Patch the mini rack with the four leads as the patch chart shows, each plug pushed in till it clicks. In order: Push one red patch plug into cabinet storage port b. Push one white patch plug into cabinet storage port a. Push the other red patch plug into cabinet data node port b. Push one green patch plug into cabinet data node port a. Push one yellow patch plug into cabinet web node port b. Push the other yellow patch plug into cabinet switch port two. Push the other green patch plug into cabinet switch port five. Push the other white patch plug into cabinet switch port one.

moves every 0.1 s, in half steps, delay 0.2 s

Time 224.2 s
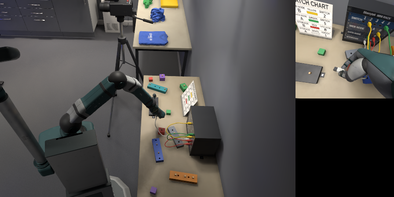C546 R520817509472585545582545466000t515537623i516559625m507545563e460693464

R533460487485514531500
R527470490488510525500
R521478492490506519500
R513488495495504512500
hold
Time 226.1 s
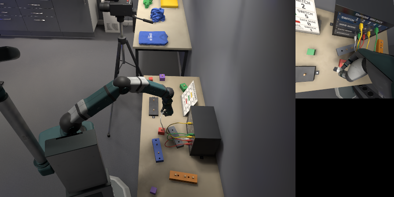C546 R529806505454580538562560450000t515537623i516559625m507545563e465700463

B503500496
R498500500 B503500495
R498500498500498500500 B504500495
R496500500 B505500495
R496500502500498500500 B505500495
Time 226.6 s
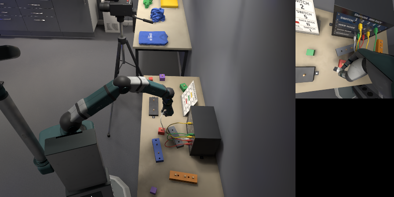C546 R529806504454580538562560449000t516537624i516559625m507545563e465700463

R496500502500498500500 B505500495
R496500498500498500500 B505500494
R496500498500498500500 B506500493
R496500498500498500500 B507500492
R496500500500498500500 B507500492
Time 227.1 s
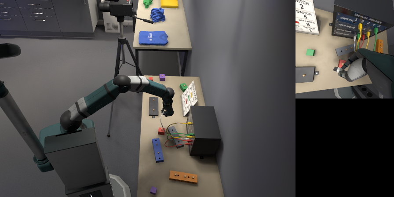C546 R529806504454580538562560449000t516537624i516559625m507545563e465699465

R494500499500496500500 B507500492
R494498499500496500500 B507500492
R494498499500496500500 B508500491
R494500499 B508500491
R494500499500496500500 B509500490
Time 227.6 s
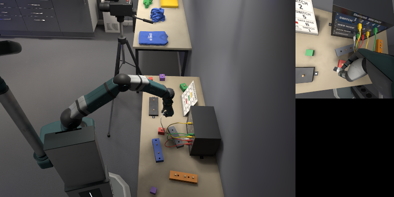C546 R529806503454580538562560449000t516537624i516559625m507545563e465698466

R492500499 B509500490
R492500499500496500500 B509500489
R492500501500496500500 B509500489
R494500499500496500500 B510500488
R492500499500496500500 B511500488
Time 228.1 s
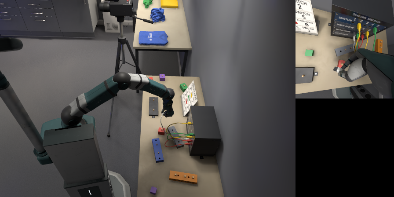C546 R529806503454580539562560449000t516537624i516559625m507545563e465697469

R492500501500496500500 B511500488
R492498503500494500500 B511500488
R490498501500494500500 B511500487
R490500499500496500500 B511500486
R490500499500496500500 B512500486
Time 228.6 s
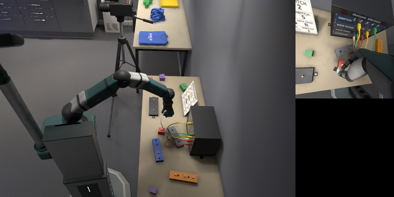C546 R530806503454580539562560449000t516537624i516559625m507545563e465696471

R492500499500494500500 B513500486
R490500503500494502500 B513500486
R488500503500494502500 B513500485
R490500501500494500500 B513500485
R490498499500494500500 B513500485
